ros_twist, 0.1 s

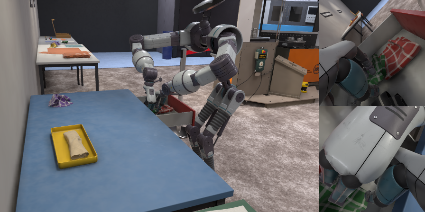R 576 62 781, 20 -41 -89, 1 91 -42, 28, tips 21 34 153, 30 82 154, 6 83 154. L 495 59 782, 19 -22 -96, 0 97 -22, 28, tips 21 -34 153, 30 -82 155, 6 -83 154. Base. Camera 1183 1773 1433, -36 -87 -33, -93 37 4

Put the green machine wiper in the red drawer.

right_twist: {linear: {x: -0.014, y: 0.019, z: 0.064}, angular: {x: 0.23, y: -0.01, z: 0.01}}
right_gripper: {position: 0.028}
right_thumb: {thumb_x: 0.000, thumb_y: 0.000, thumb_z: 0.000}
right_index: {index_x: 0.000, index_y: 0.000, index_z: 0.000}
right_middle: {middle_x: 0.000, middle_y: 0.000, middle_z: 0.000}
left_twist: {linear: {x: -0.008, y: 0.011, z: 0.074}, angular: {x: 0.15, y: -0.07, z: -0.01}}
left_gripper: {position: 0.029}
left_thumb: {thumb_x: 0.000, thumb_y: 0.000, thumb_z: 0.000}
left_index: {index_x: 0.000, index_y: 0.000, index_z: 0.000}
left_middle: {middle_x: 0.000, middle_y: 0.000, middle_z: 0.000}
cmd_vel: {linear: {x: 0.000, y: 0.000}, angular: {z: 0.00}}
